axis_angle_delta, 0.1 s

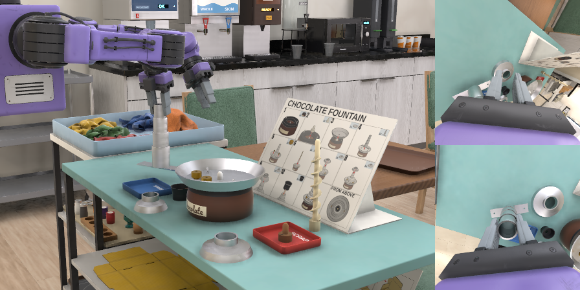R 510 108 219, 18 10 -98, 48 -88 0, 38. L 685 112 228, 9 -53 -84, 15 -83 54, 26. Base. Camera -310 -1543 537, 51 83 -23, 85 -53 0

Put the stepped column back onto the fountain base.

right position: -0.1 -5.7 4.2; rotation: 0.00 0.00 -1.00 4.5; gripper: 2.6
left position: 0.0 -0.1 0.0; rotation: 0.87 -0.49 0.09 0.1
base: 0.0 0.0 0.0
